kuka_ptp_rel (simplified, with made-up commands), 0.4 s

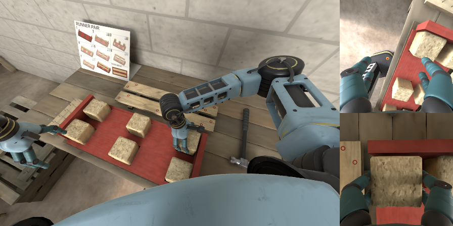R joints 83 34 -106 122 -94 93 124, 293 -132 64, -19 -28 -94, -83 57 0, 83, tips 19 -50 131, 19 50 131, -19 50 131, -19 -50 131. L joints 79 95 -81 129 -91 88 19, 344 364 157, 0 0 -100, 96 -27 0, 103, tips 19 59 131, 19 -59 131, -19 -59 131, -19 59 131. Torso joints 710. Base. Head -13 57. Camera 121 -15 584, 52 -13 -84, -23 -97 0

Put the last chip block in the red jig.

R: PTP_REL {A1 -1.68, A2 0.19, A3 -1.65, A4 -0.82, A5 -2.55, A6 -1.51, A7 -0.44}
R: GRIP(68.5)
L: GRIP(102.4)
